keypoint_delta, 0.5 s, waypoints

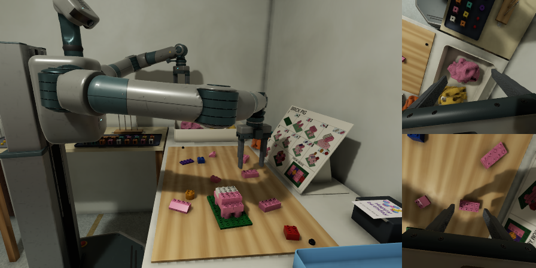R 211 366 821, 0 100 0, 97 0 23, 82. L -126 138 1430, 0 100 0, -59 0 81, 128. Base. Camera 429, 0 28 96, 100 -2 0

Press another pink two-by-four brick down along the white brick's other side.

R501522498 L500500500 B500500500
